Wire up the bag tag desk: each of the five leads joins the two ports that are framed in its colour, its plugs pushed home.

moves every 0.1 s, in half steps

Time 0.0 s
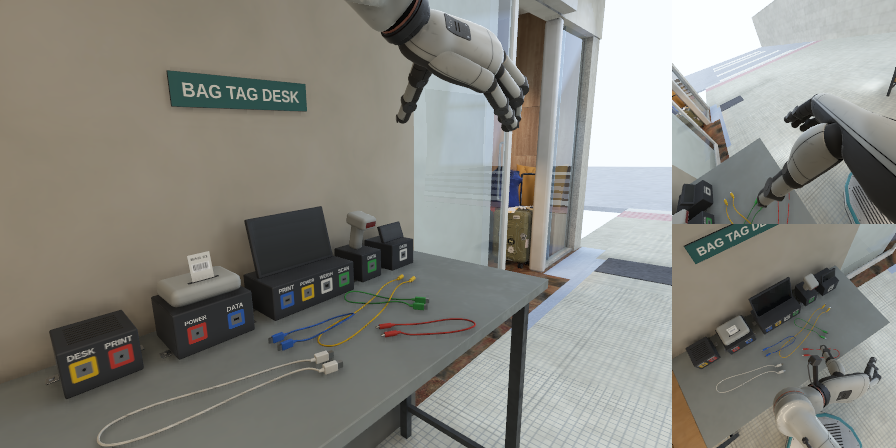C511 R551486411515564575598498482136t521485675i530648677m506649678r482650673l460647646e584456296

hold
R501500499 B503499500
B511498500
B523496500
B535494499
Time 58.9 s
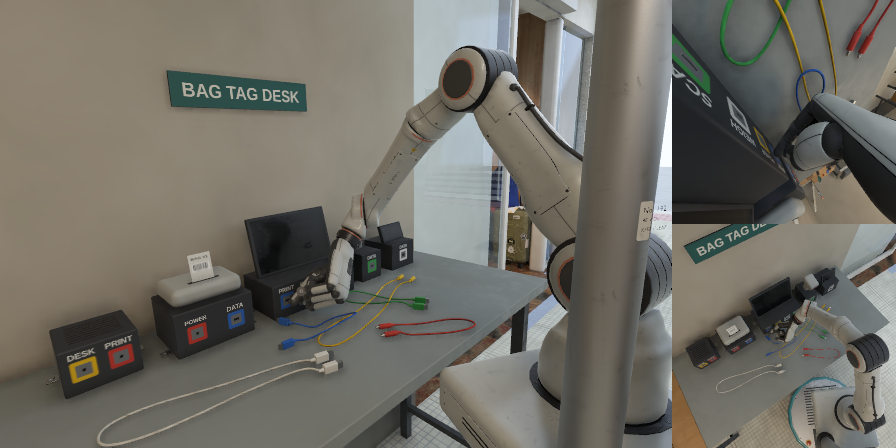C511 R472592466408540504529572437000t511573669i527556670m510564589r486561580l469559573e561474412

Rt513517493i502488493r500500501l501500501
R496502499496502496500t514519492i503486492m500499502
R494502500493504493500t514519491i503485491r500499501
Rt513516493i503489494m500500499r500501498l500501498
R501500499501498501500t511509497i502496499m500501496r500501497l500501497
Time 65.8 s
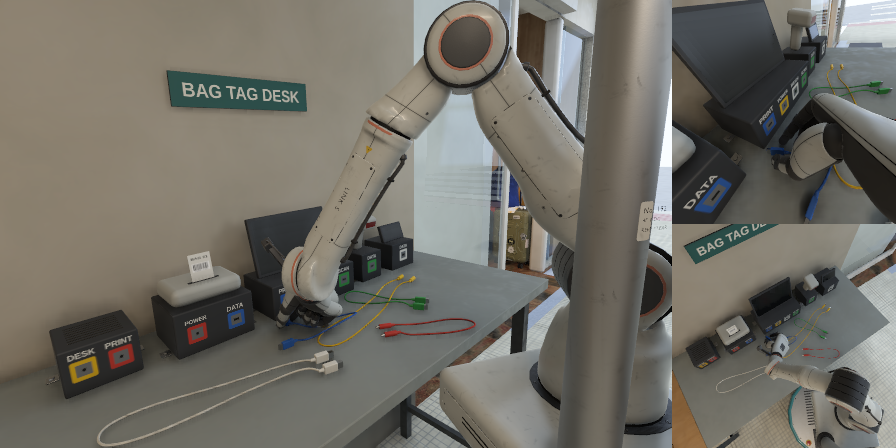C511 R469598456446575537561505579009t521545676i522588678m509562606r486557594l470555585e544469381

hold
R500504497t500505500i500497500
R497504494
R496504493t500505500i500496500
R497504492t500504500i500496500
R497504492t500504500i500496500
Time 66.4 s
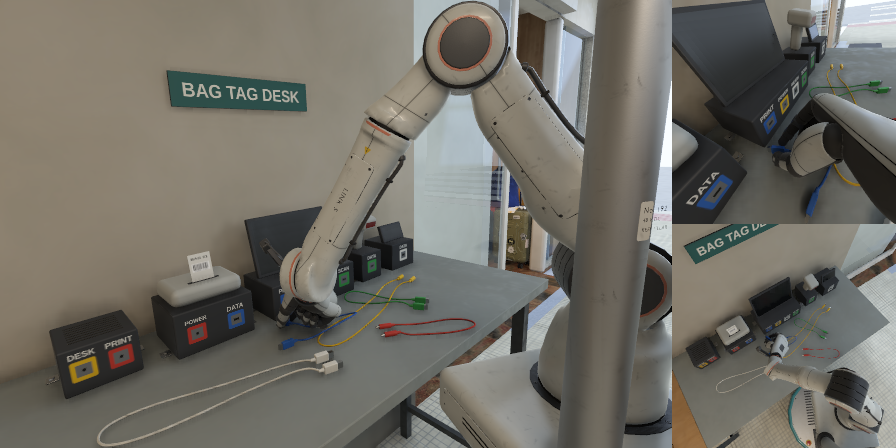C511 R469598455446575538561504579002t521550676i523585678m509562605r486557594l470555585e544470381

R497504494t500504500i500496500
R498504496t500504500i500495500
Rt500504500i500495500
Rt500507497i501492497m500500499r500500499
Rt503525490i505475489m500500496r500500496l500501497
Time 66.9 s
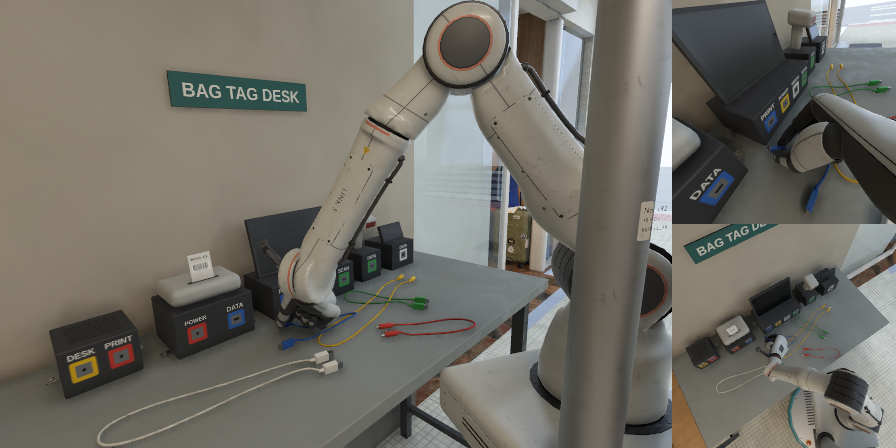C511 R468598454446575538561504579000t521554677i523581679m509562605r486557594l470555585e544470381

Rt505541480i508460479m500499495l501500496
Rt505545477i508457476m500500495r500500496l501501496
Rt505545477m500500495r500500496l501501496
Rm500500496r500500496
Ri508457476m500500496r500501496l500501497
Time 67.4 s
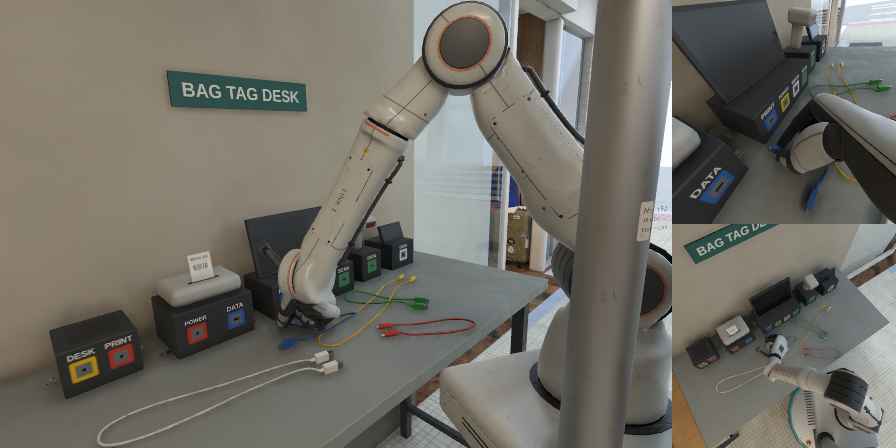C511 R468599454446575537561505579000t522556676i524579677m509562598r486557587l470557578e543470381

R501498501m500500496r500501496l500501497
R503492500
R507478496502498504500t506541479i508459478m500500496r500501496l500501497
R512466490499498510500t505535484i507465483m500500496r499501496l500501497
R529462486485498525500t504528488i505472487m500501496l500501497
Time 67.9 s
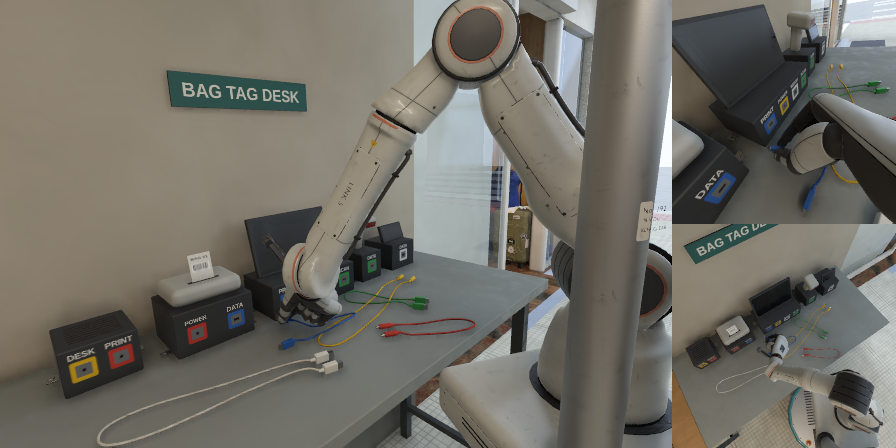C511 R469594453443573537560507580000t521556675i523579677m509562592r486558581l469559574e548467379

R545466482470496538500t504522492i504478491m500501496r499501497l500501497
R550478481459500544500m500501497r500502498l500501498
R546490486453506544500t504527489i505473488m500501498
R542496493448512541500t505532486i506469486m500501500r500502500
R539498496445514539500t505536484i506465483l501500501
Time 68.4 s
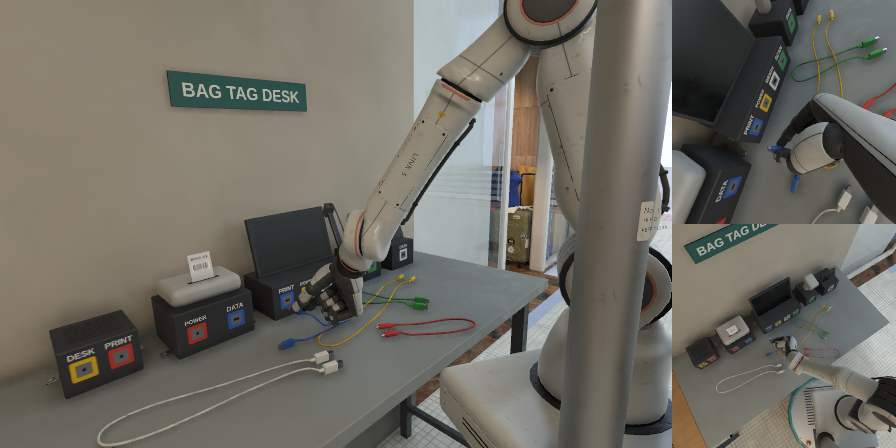C511 R479588448418555516551557565000t521556676i524579678m509564588r486560579l468560571e571458377

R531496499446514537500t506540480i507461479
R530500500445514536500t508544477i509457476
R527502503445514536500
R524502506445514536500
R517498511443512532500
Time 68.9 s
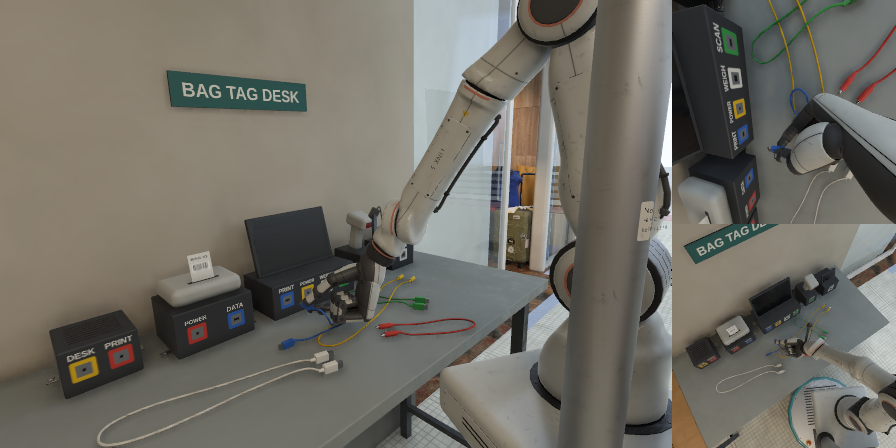C511 R485586447405529508530593519000t521557675i523579678m509564588r486561579l469560572e577458380

R510500518441508525500
R497510530451502517500
R483520539465498511500
R483522533480496506500
R491516519
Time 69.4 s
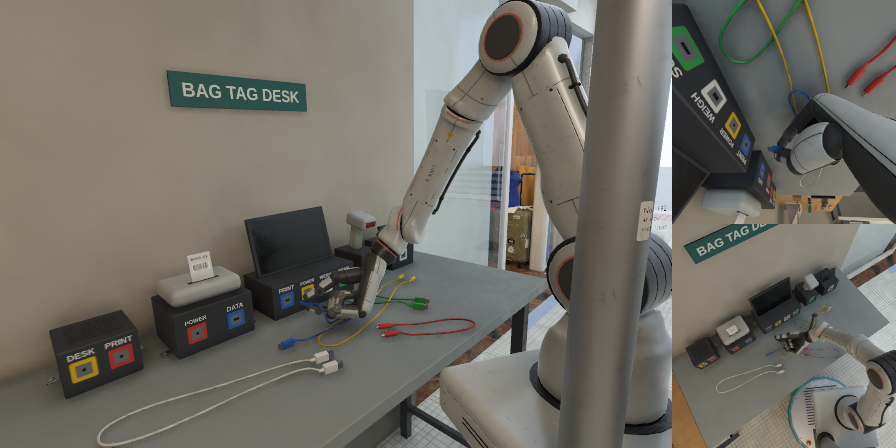C511 R483588454401517502516597480000t521557675i523579678m509564588r486561579l469560572e571464398

R496506504
Rt507541480i508459478
Rt507534485i507465483m500500499r499501498l500500499
Rt506528489i505472488m500501497r499501497l500501498
R499502501t505521492i504478491m500501498r500502498
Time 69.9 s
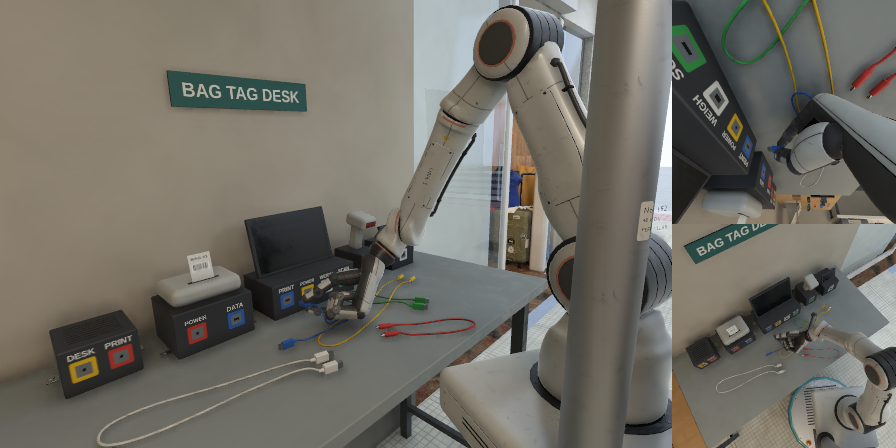C511 R483589455401517501516597480000t521556675i523579678m509564588r485561578l468560571e570464399

R488510513503502500500t504520493i503480492m500501500r500501500l501500500
R475516526504502501500t502521493i503479492m500499502r500500501l501499501
R471512531503502503500
R475506529t504526490i505474489l501499501
R482502522t505531487i506469486m500500501r500500501
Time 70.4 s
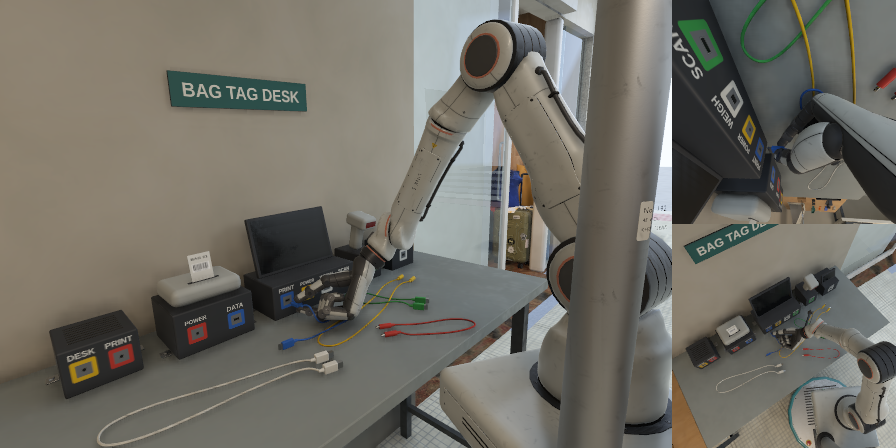C511 R477592461401515503515597482000t521556676i524580678m509564588r486562578l469560571e566468404

R486500517t504530487
R493500510t503523491i502477490m500500499r500501499
R497500506t503521493i503479492m499500500r499500499
R496500504
R496500504t504521492m500500501
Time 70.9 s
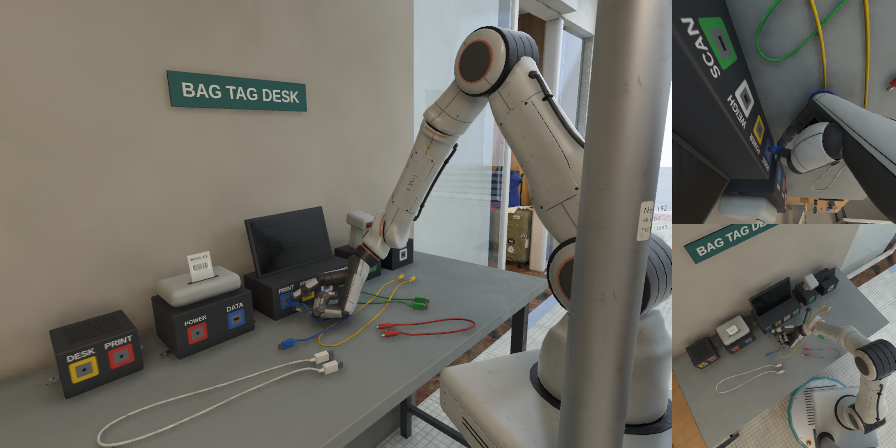C511 R474592464401516503515597482000t519556676i523580678m509564588r485561579l469559571e565469406

R497500503t504524491i504475490
Rt505528488i505471487l500500501
Rt506533486i507466485r500500501
Rt507537483i507462481
R497498503t507540480i505458477
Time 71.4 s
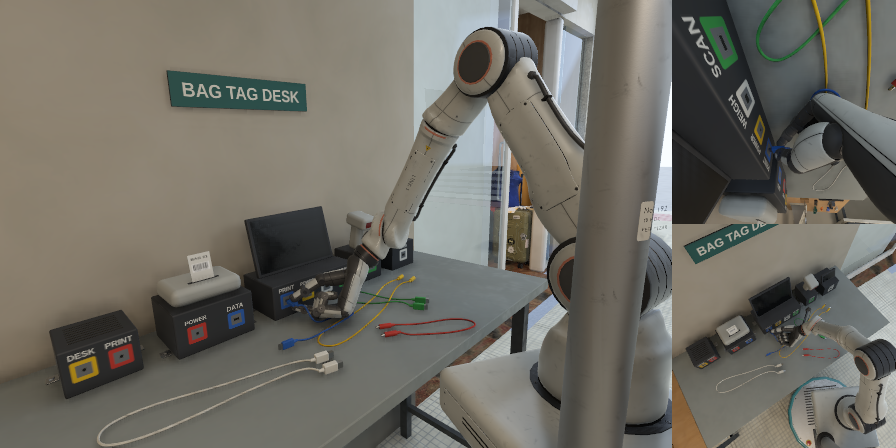C511 R474592464401516503515597482000t519557676i523580678m509564589r485561580l468560572e565469406

Rt509544477i509454474l501500500
Rr500500499
R493494504493504493500
R486490509485506486500
R482488510480508484500
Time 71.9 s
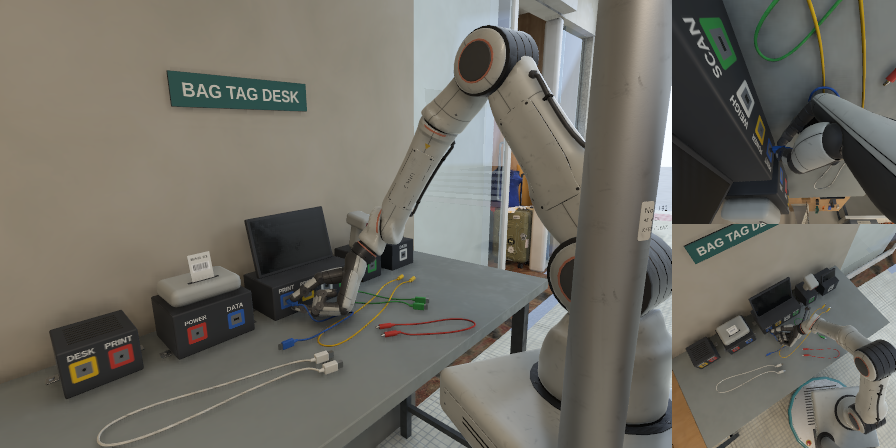C511 R474591465402521504519595476000t518559675i523581678m509564589r485561579l468560572e565469405

R478490515481508485500
R481492515490506490500
hold
hold
hold
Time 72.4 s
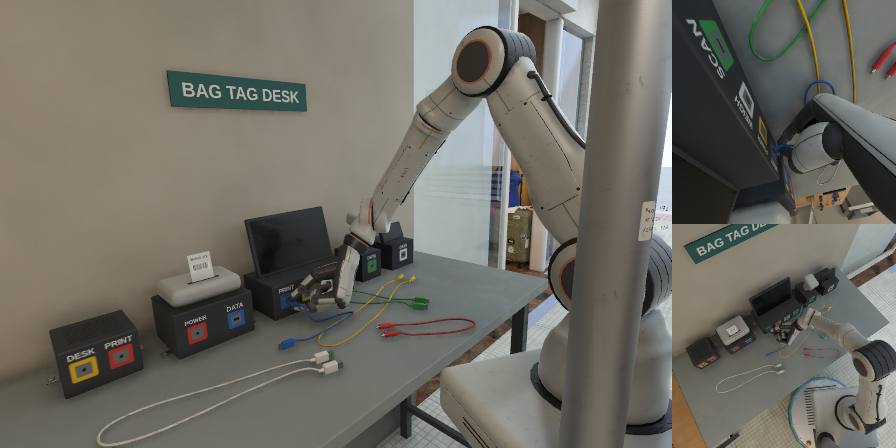C511 R473591466405529506526591466000t515562673i523583679m509564589r485561579l468559572e564469405

R486496509499502499500
R486494512496502496500
R488496510497502497500t511538480
R489496509
hold
hold
